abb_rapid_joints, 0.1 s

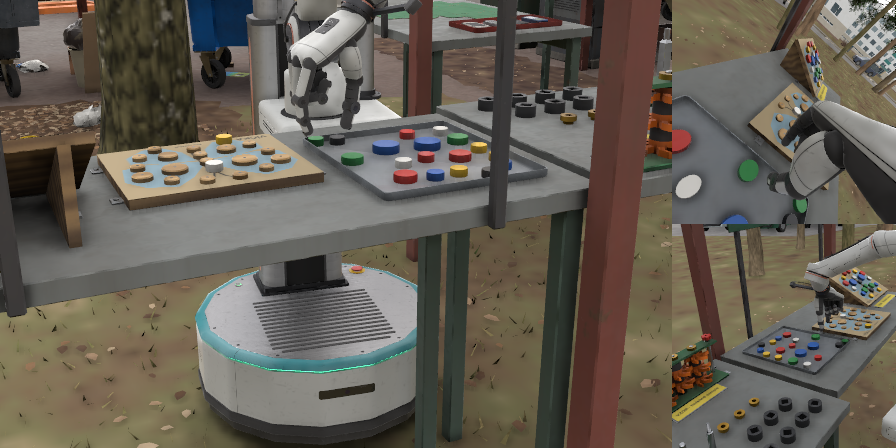R joints -1 12 103 -62 71 74, 624 -118 77, 1 -1 -100, 29 -96 1, 36, tips 21 26 177, 21 106 178, 9 62 105, -14 57 93, -30 55 84. Torso joints 397. Camera 2175 -516 483, -90 24 -35, 26 97 -1
MoveAbsJ [-0.5,12.2,102.8,-61.8,70.9,74.4], vmax, fine, tool0;
g_MoveTo 36.4;
Set_thumb [21.2,26.4,176.9];
Set_index [21.2,106.0,178.3];
Set_middle [9.2,62.3,104.5];
Set_ring [-13.6,57.2,93.5];
Set_little [-30.2,55.4,84.4];
Set_torso [397.0];

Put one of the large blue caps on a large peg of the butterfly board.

MoveAbsJ [-6.3,11.2,104.0,-62.1,74.9,76.9], vmax, fine, tool0;
g_MoveTo 36.6;
Set_index [20.9,105.8,178.2];
Set_middle [9.2,62.0,105.4];
Set_ring [-13.7,56.8,92.9];
Set_little [-29.9,55.4,84.5];
